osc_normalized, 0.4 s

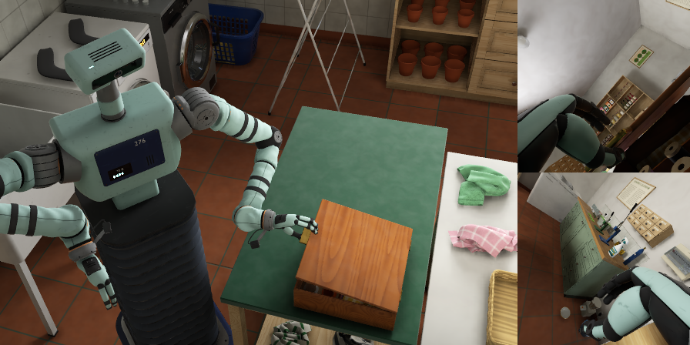R 410 -207 354, 21 1 -98, 98 0 21, 36, tips 13 15 105, 18 64 105, 3 63 105. L 374 400 166, 55 60 -57, -39 -42 -82, 36, tips 13 -15 105, 18 -64 106, 4 -64 105. Base. Camera 1334 -252 1550, -64 33 -69, 50 86 -5

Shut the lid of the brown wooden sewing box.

[0.001, -0.002, -0.002, 0.000, 0.000, 0.000, 0.10, 0.000, 0.000, 0.000, 0.000, 0.000, 0.000, 0.000, 0.000, 0.000, -0.005, -0.010, -0.024, 0.000, 0.000, 0.000, 0.15, -0.010, -0.004, -0.006, 0.000, 0.000, 0.000, 0.000, 0.000, 0.000, 0.000, 0.000, 0.000]
